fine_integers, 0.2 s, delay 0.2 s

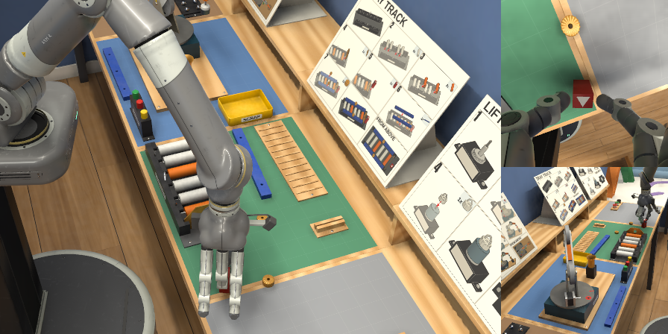R 504 -301 62, -1 -8 -100, -11 -99 8, 35, tips 0 -32 175, 30 122 160, 0 26 178, -30 121 161. Base. Camera 489 -1245 1238, 5 73 -68, 100 -6 1
50419,-30118,6243,30592,-1770,-160,3477,0,-3166,17533,3034,12178,15970,0,2642,17760,-3034,12057,16067,0,0,0

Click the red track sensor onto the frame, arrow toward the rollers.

50338,-29986,5380,30589,-1759,-127,3764,0,-3118,17499,3034,12498,15676,0,2991,17808,-3034,12487,15653,-1,1,0
